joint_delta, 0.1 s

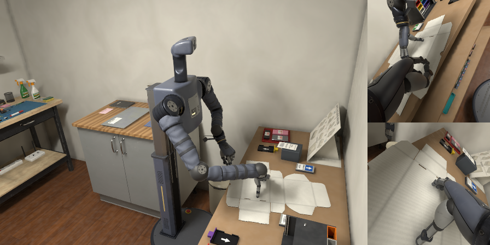R joints 38 18 -57 70 75 -62 -66, 493 -21 804, 1 2 -100, -8 100 2, 96, tips 9 -28 113, 21 120 115, 3 121 114, -13 122 111, -28 118 92. L joints 1 45 -63 133 -8 -60 44, 277 75 852, 5 -3 -100, -83 55 -6, 0, tips 33 -78 95, 29 -110 121, 5 -40 64, -9 -38 58, -22 -37 55. Torso joints 798. Base. Camera 730 -1289 1789, -43 81 -41, 89 44 -7

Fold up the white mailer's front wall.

R486501493513478514536500t505505503i500498501m500500502r500500500l500501499 L483481484492458506507500t500499500i500499500m500500500r500500500l500500501 T499 B500500500
